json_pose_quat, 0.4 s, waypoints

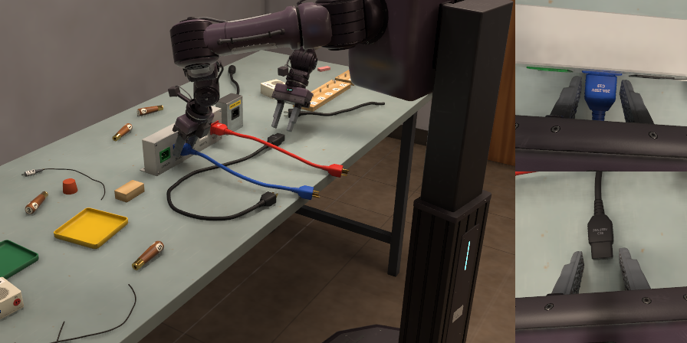R 503 -62 47, -12 56 -82, 98 20 0, 42. L 578 257 54, 42 9 -90, 20 -98 0, 46. Base. Camera -764 1279 834, 64 -62 -45, -70 -71 0
{"right": {"position": [0.503, -0.062, 0.047], "rotation": [0.235, -0.602, -0.740, -0.189], "gripper": 0.042}, "left": {"position": [0.578, 0.257, 0.054], "rotation": [0.023, -0.970, -0.097, -0.220], "gripper": 0.046}, "base": [0.000, 0.000, 0.000]}

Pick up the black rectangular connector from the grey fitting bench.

{"right": {"position": [0.500, -0.047, 0.019], "rotation": [0.235, -0.603, -0.739, -0.188]}}
